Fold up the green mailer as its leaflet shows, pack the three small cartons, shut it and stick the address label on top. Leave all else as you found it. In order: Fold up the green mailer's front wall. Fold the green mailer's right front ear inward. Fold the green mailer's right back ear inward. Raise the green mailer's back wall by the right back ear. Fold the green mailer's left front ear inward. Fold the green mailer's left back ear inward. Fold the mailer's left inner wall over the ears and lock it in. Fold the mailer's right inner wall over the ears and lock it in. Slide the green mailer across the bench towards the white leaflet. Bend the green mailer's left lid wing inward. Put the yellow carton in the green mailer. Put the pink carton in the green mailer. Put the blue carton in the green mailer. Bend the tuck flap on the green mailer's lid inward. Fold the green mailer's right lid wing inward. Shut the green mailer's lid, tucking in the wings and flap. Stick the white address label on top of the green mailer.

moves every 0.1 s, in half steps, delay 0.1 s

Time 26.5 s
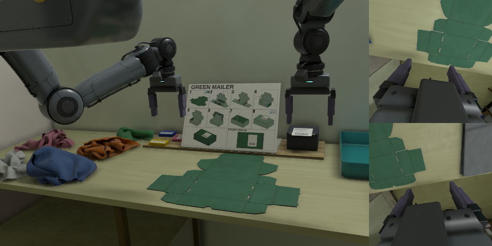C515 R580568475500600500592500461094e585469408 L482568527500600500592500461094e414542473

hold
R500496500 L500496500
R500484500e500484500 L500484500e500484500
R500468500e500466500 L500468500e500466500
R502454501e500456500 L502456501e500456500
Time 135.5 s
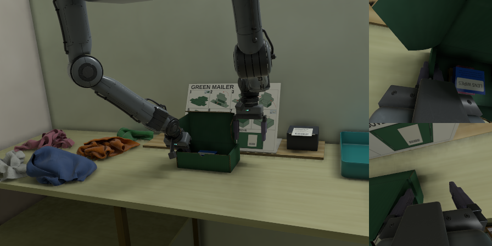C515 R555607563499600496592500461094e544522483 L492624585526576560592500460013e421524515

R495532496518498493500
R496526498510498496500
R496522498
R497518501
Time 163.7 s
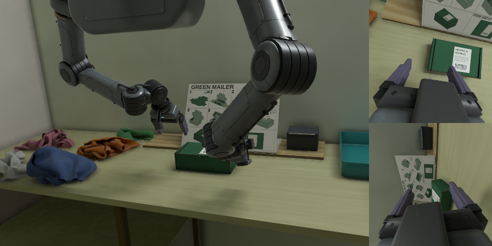C515 R543595517535531588505594465094e543520408 L483593565521582553593500463094e399527561

hold
hold
hold
hold
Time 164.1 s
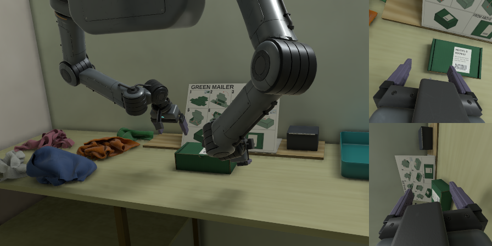C515 R543595517535531588505594465094e543520408 L483593565521582553593501463094e400527561

hold
hold
hold
hold
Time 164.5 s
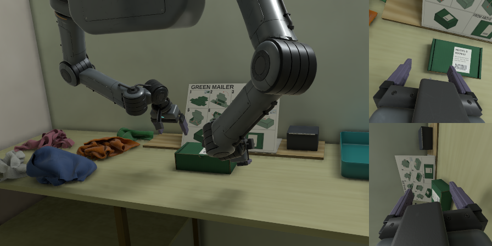C515 R543595517535531588505594465094e543520408 L483593565521582554593501463094e400527561

done
